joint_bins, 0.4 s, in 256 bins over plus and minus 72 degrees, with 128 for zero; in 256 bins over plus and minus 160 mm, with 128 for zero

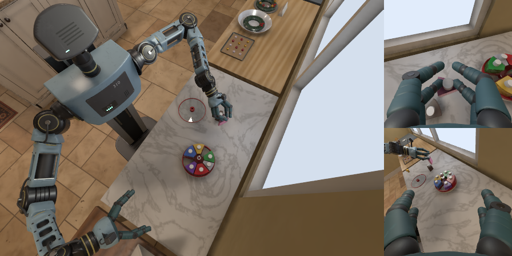R joints 58 54 -27 82 -64 90 -123, 535 -239 298, 16 83 -53, 89 -36 -30, 112, tips 19 -66 131, 19 66 131, -19 66 131, -19 -66 131. L joints 39 92 -50 130 41 -38 145, 525 319 164, 81 -12 -58, -14 -99 0, 12, tips 19 14 131, 19 -14 131, -19 -16 131, -19 16 132. Torso joints 655. Base. Camera 647 -96 946, -25 30 -92, 75 66 1

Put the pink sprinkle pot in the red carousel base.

128 128 128 128 128 128 128 255 128 128 128 128 128 128 128 128 128 128 128 128 137 80 125 127 107 80 133 27 128 128 128 128 128 128 128 130 127 128 127 128 128 128 128 128
